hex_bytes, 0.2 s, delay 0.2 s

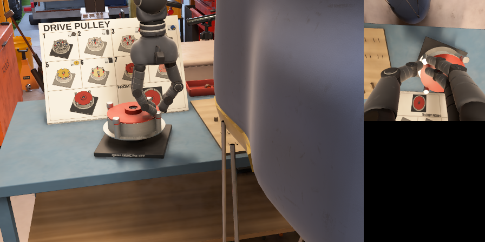R -70 415 1003, 1 100 0, -98 1 -19, 5, tips 0 -15 177, 15 13 178, -15 12 178. Camera 534, -1 42 91, 100 2 0

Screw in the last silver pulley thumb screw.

8078248027F780E376F74800800800800800800800800800
